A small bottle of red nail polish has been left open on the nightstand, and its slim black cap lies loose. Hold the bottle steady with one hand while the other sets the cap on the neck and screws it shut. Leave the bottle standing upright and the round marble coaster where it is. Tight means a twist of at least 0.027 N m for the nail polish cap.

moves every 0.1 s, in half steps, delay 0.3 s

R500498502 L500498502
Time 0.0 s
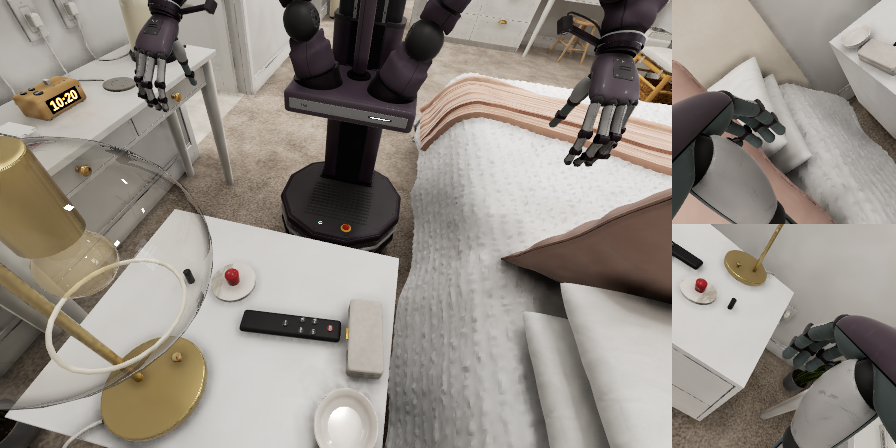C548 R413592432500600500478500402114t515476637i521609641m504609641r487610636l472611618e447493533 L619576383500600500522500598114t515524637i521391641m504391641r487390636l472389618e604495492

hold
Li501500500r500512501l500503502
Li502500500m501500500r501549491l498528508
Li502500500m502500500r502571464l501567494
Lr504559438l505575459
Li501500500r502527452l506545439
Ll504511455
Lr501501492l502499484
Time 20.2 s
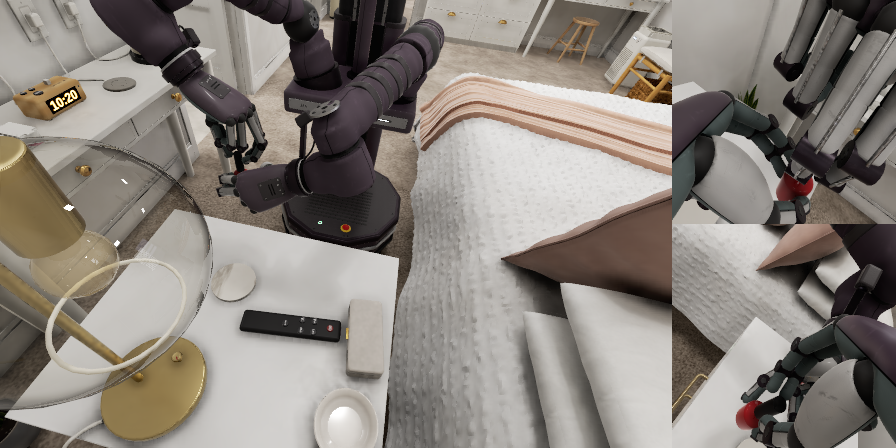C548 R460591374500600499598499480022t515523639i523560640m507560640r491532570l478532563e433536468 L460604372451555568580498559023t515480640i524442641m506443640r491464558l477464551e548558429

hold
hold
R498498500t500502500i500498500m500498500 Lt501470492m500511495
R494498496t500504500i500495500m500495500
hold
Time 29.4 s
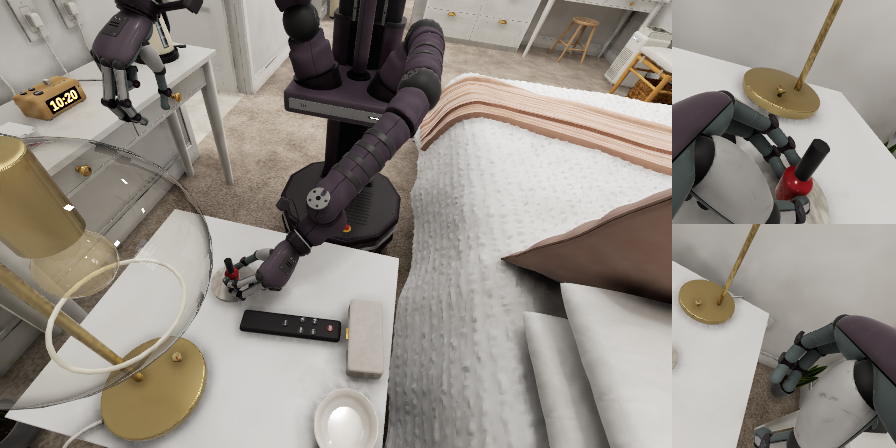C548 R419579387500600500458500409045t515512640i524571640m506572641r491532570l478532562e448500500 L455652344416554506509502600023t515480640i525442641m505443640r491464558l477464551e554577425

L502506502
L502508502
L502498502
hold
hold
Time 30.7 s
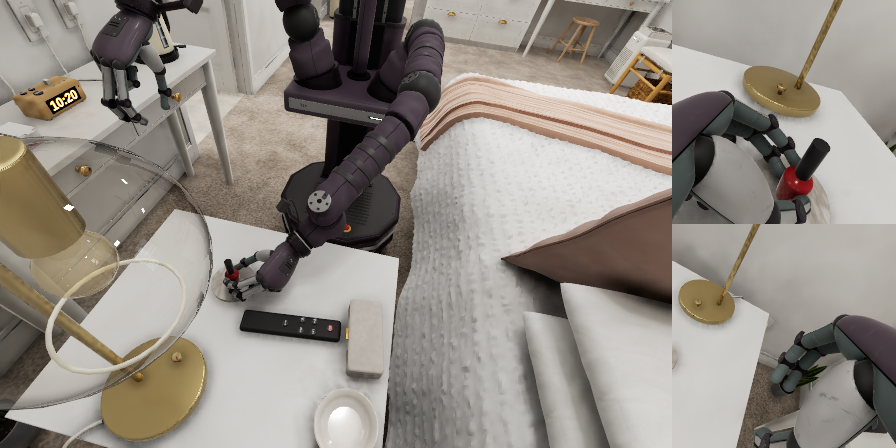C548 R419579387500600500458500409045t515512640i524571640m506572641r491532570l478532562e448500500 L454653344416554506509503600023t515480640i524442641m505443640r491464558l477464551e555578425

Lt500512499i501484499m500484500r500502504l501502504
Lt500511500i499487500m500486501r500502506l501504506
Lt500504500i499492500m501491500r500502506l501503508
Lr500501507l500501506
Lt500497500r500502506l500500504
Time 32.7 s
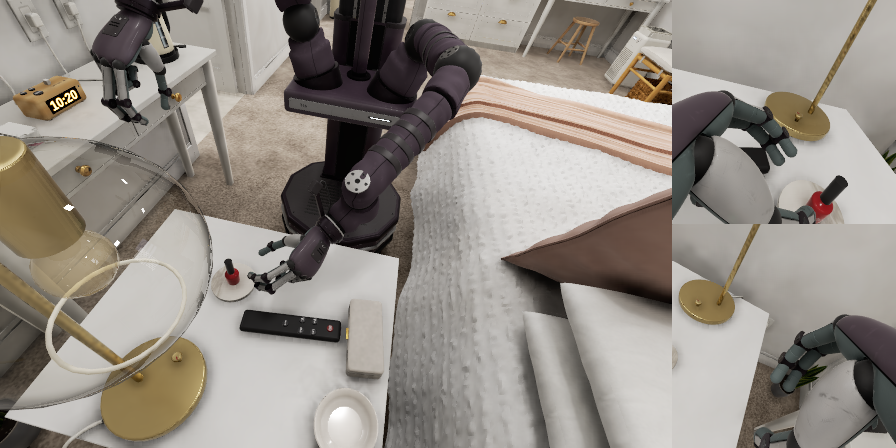C548 R419579387500600500458500409045t515512640i524571640m506572641r491532570l478532562e448500500 L472636343416554506509503600049t515490640i524426641m506426640r491468570l478468563e571564424

hold
hold
hold
hold
hold
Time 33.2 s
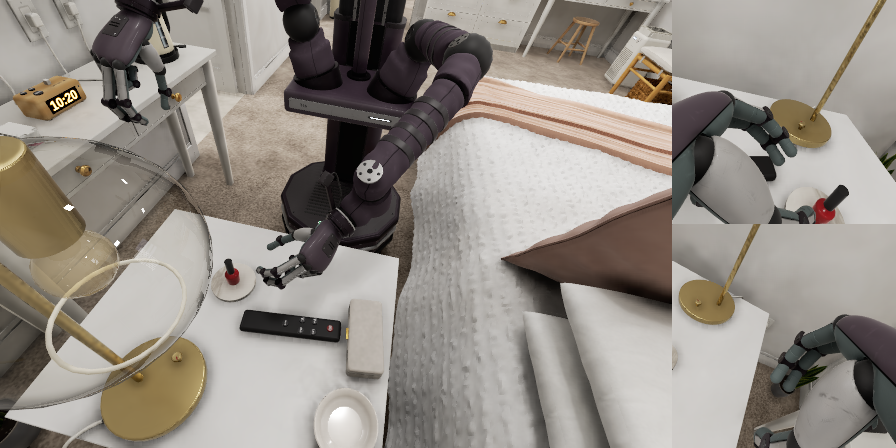C548 R419579387500600500458500409045t515512640i524571640m506572641r491532570l478532562e448500500 L476632342416554506509502600049t515490640i524426641m506426640r491468570l478468563e575558425

hold
hold
hold
hold
hold
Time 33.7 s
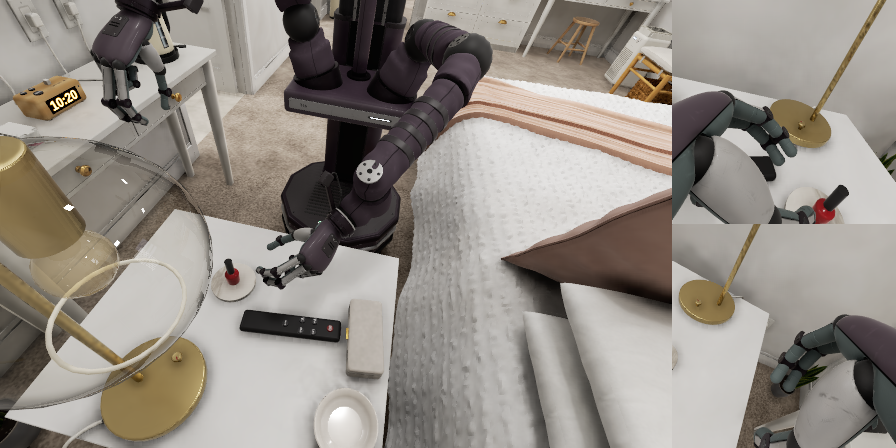C548 R420579387500600500458500409045t515512640i524571640m506572641r491532570l478532562e448500500 L476632342416554506509502600049t515490640i524426641m506426640r491468570l478468563e575558425

done
